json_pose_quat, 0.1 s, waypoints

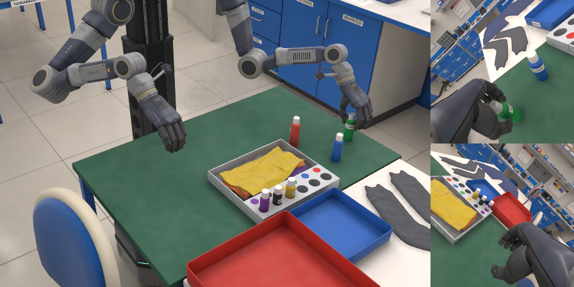R 445 -242 178, 10 2 -99, 97 20 10, 43, tips 15 18 124, 21 76 126, 4 75 126, -13 76 122, -27 78 109. L 562 385 69, 2 0 -100, -100 -1 -2, 39, tips 15 -22 124, 21 -75 125, 4 -77 125, -13 -78 121, -27 -79 109. Base. Camera 1423 -799 958, -66 48 -57, 58 81 0
{"right": {"position": [0.445, -0.242, 0.178], "rotation": [0.034, 0.630, 0.775, 0.040], "gripper": 0.043, "thumb": [0.015, 0.018, 0.124], "index": [0.021, 0.076, 0.126], "middle": [0.004, 0.075, 0.126], "ring": [-0.013, 0.076, 0.122], "little": [-0.027, 0.078, 0.109]}, "left": {"position": [0.562, 0.385, 0.069], "rotation": [0.008, -0.711, 0.703, -0.007], "gripper": 0.039, "thumb": [0.015, -0.022, 0.124], "index": [0.021, -0.075, 0.125], "middle": [0.004, -0.077, 0.125], "ring": [-0.013, -0.078, 0.121], "little": [-0.027, -0.079, 0.109]}, "base": [0.000, 0.000, 0.000]}

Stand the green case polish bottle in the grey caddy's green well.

{"right": {"position": [0.446, -0.243, 0.178], "rotation": [0.033, 0.631, 0.774, 0.040], "gripper": 0.044}, "left": {"position": [0.563, 0.385, 0.069], "gripper": 0.033, "thumb": [0.015, -0.023, 0.124], "index": [0.021, -0.070, 0.125], "middle": [0.004, -0.072, 0.125], "ring": [-0.013, -0.074, 0.121], "little": [-0.027, -0.073, 0.109]}, "base": [-0.001, 0.000, 0.000]}
